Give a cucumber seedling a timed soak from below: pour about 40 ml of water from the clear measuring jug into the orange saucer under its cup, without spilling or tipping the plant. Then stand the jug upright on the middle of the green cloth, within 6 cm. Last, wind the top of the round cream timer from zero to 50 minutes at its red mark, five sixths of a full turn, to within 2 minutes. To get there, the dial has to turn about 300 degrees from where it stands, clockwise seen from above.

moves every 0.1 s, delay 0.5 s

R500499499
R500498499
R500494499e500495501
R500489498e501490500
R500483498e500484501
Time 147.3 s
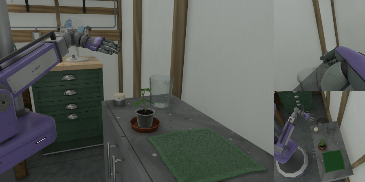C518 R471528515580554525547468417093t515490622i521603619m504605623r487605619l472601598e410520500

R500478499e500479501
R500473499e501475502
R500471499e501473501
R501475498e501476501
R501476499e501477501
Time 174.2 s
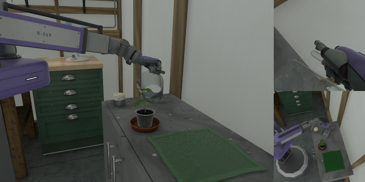C518 R525560487534585459594471518000t565596579i521530562m505527557r489525549l474533564e464518482

hold
hold
hold
hold
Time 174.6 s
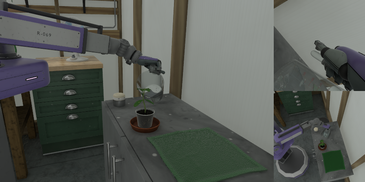C518 R525560487534585459594471518000t564596580i521530562m505527557r489524549l473533563e464518482

hold
R499499498
R499499498501500500500
R499499497
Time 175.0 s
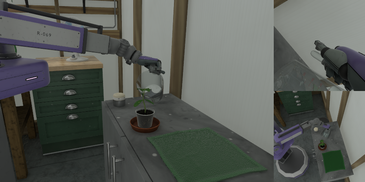C518 R525560487534585459594471518000t564596580i521530562m505527557r489524549l473533563e464518482

R499499497502501500500
R499500496
R499501496502501500500
R499501495503501500500
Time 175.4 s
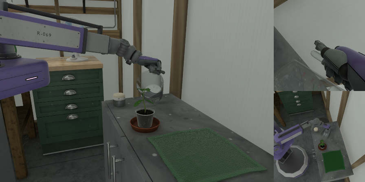C518 R525560487534585459594471518000t564596580i521530562m505527557r489525549l474533563e464519482

R499501495504502500500
R498502494504502500500
R498502494503502500500
R498502493503501500500
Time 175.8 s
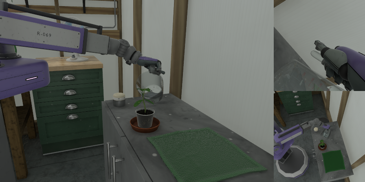C518 R525560486534585460594471517000t564596580i521530562m505527557r489525549l474533563e464519480

R498501493504501500500
R498502493504501500500
R498502493504502499500
R499502494504502499500
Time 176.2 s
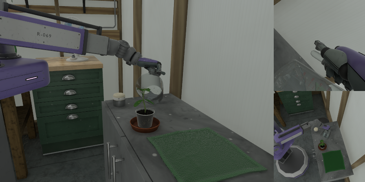C518 R524562484533587464594470513000t564596580i521530562m505527557r489524549l474533563e463520478

R498502494504502499500
R498501494504501500500
R498501494504501500500
R499500495504500500500
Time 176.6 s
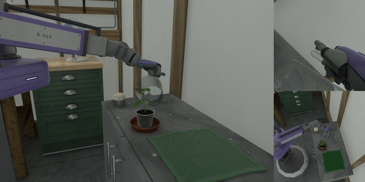C518 R524563482533588467594468511000t564596580i521530562m505527557r489524549l474533563e462521475

R499500496504500499500
R499499496504500499500
R498499497
R498499497503500500500
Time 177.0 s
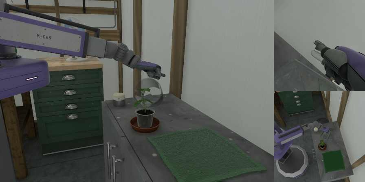C518 R524564480534590471594467507000t564596580i521530562m505527557r489524549l473533563e462522472

R499499497503500500500
R499499497
R499499497502500500500
hold
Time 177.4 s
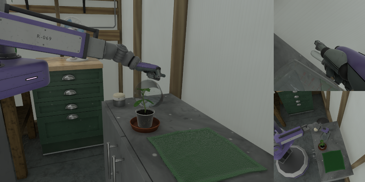C518 R523565479535590476594465505000t564596580i521530562m505527557r489524549l473533563e461522470

R499499498502500500500
hold
R499498498
hold
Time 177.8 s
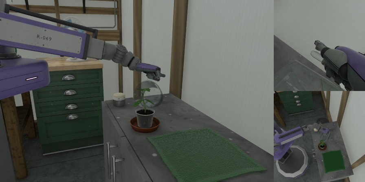C518 R523565478535591478593465504000t564596580i521530562m505527557r489524549l473533563e460522468

hold
hold
hold
hold
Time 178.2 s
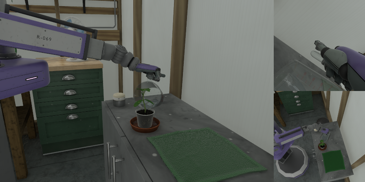C518 R523566478536591480593464503000t564596580i521530562m505527557r489524549l473533563e460523468

hold
hold
hold
hold
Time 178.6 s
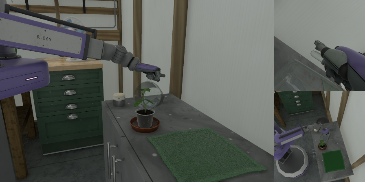C518 R523565478536591480593464503000t564596580i521530562m505527557r489524549l473533563e460522467

hold
hold
hold
hold
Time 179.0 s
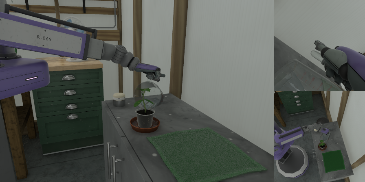C518 R523565478536591480593464503000t564596580i521530562m505527557r489524549l473533563e460522467

hold
hold
hold
hold
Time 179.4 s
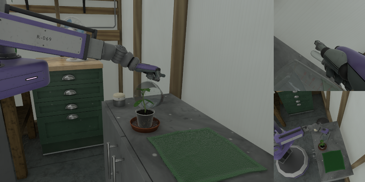C518 R523565478536591480593464503000t564596580i521530562m505527557r489524549l473533563e460522467

hold
hold
hold
hold
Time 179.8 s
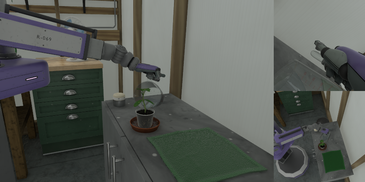C518 R523565478536591480593464503000t564596580i521530562m505527557r489524549l473533563e460522467

hold
hold
hold
hold
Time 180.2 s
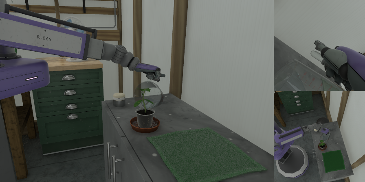C518 R523565478536591480593464503000t564596580i521530562m505527557r489524549l473533563e460522467

hold
hold
hold
hold
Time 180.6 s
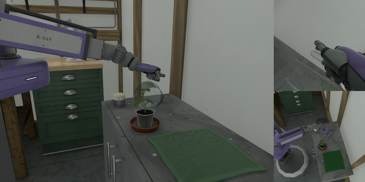C518 R523565478536591480593464503000t564596580i521530562m505527557r489524549l473533563e460522467

hold
hold
hold
R499499500501500500500
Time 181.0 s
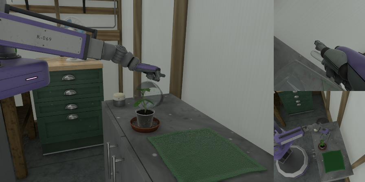C518 R523565478536591480593464503000t564596580i521530562m505527557r489524549l473533563e460522467

R500499500501499499500
hold
hold
R499498500500499500500
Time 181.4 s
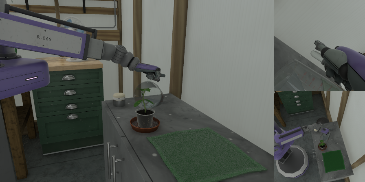C518 R523565478536591480593464503000t564596580i521530562m505527557r489524549l473533563e460522467

R499498500500498500500
hold
R500498500500498500500
hold
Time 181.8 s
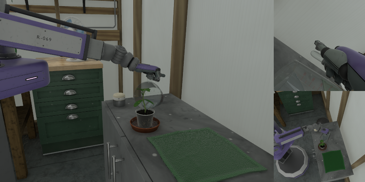C518 R523566478537591481593463504000t564596580i521530562m505527557r489524549l473533563e460523467

hold
hold
R500498500
R500498501499500500500
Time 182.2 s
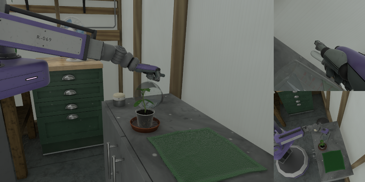C518 R523565478537591482593463505000t564596580i521530562m505527557r489524549l473533563e460523466

R500497502498500500500
R500497502496500501500
R500497503495500501500
R500497503495500502500
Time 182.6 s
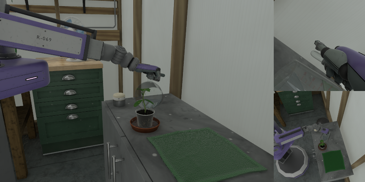C518 R523565478538591482593463506000t564596580i521530562m505527557r489524549l473533563e460523466

R500497504495500502500
R501497504494500502500
R501498506494500501500
R501498506494500501500
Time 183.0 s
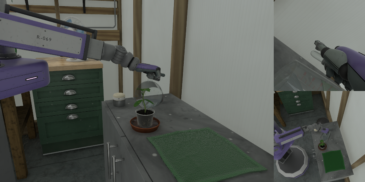C518 R524565479537590479593464508000t564596580i521530562m505527557r489524549l473533563e460523469

R500498506495500501500
R501498504496500502500
R500498502497500501500
R500498501498500501500
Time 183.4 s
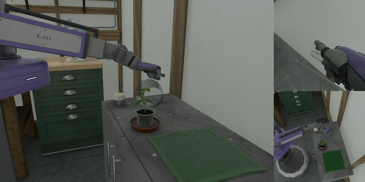C518 R524565481535589472594466510000t564596580i521530562m505527557r489524549l473533563e462522472

hold
hold
hold
hold
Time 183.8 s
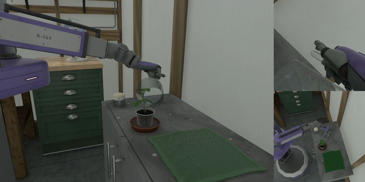C518 R525564483534588467594468512000t564596580i521530562m505527557r489524549l473533563e463522476

hold
hold
R505497500
R510496501
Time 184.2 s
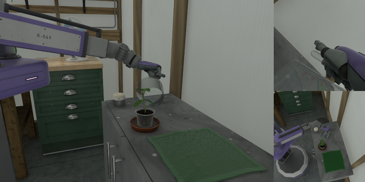C518 R525564483534588466594469513000t564596580i521530562m505527557r489524549l473533563e463522477

R518494502499501499500
R525492502499502499500
R533489500497504500500
R539487497495505502500
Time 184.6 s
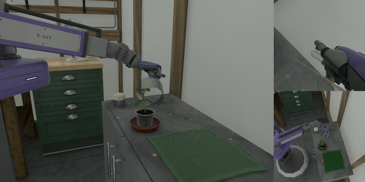C518 R525564483534588466594469513000t564596580i521530562m505527557r489524549l473533563e463522477

R543486489491505504500
R542487482488505506500
R536490475485505508500
R529494472482505508500
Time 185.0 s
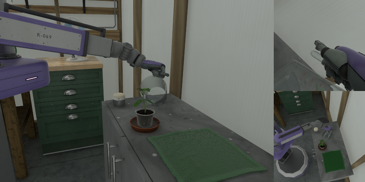C518 R532563484534587464594468511000t564596580i521530562m505527557r489524549l473533563e472521479

R521496469480504508500
R516497469479504508500
R512499469479504508500
R510500469479504508500
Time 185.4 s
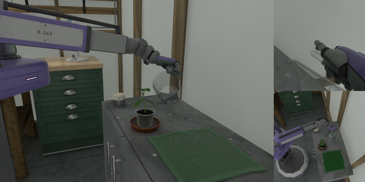C518 R548558479526584452597475508000t564596580i521530562m505527557r489524549l473533563e490517482

R507501468479505508500
R505501467479506507500
R504501464480509506500
R503500462482511506500
